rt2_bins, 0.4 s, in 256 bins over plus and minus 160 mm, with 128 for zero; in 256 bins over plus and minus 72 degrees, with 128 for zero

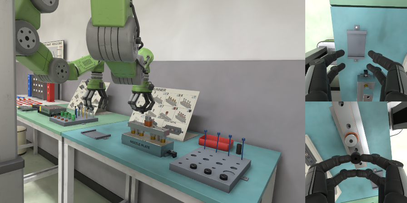R 499 74 135, -1 -1 -100, -96 27 0, 17, tips 18 -16 130, 18 16 130, -18 6 127, -18 -6 128. L 433 336 128, 0 0 -100, 100 0 0, 54, tips 18 35 147, 18 -35 147, -18 -35 147, -18 35 146. Base. Camera -197 -546 299, 78 62 -12, 63 -78 6

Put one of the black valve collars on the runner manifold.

0 128 130 99 128 128 128 251 128 128 128 128 128 128 128 128 128 128 128 128 128 128 128 128 128 128 144 128 128 128 128 128 128 128 128 128 128 128 128 128 128 128
